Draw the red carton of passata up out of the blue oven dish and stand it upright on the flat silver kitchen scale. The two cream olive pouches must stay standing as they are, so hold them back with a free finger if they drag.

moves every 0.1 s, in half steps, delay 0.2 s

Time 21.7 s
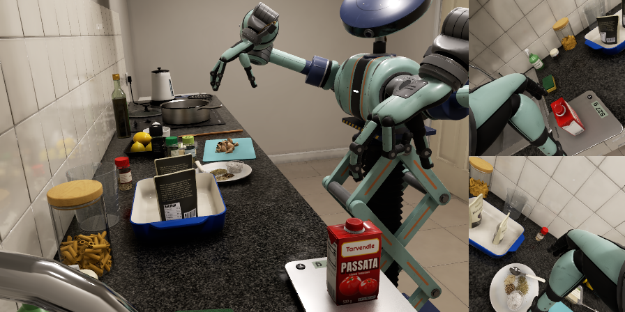C517 R499539561500600499401500484096t515488623i521606624m504606625r487607622e527518643 L558553398500600501598500517096t515512623i524396625m507394626r490460566e646535444

hold
hold
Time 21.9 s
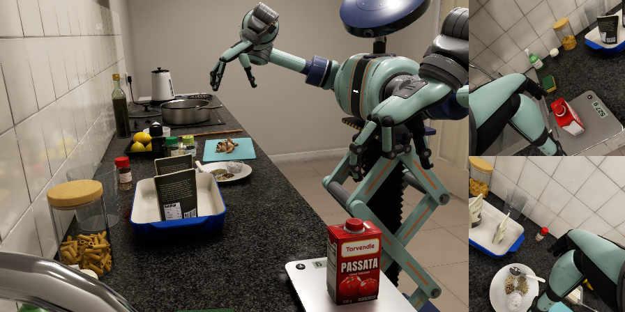C517 R499539560500600499401500484096t515488623i521606624m504606625r487607622e527518643 L558553398500600501598500517096t515512623i524396625m507394626r490460566e646535444

done
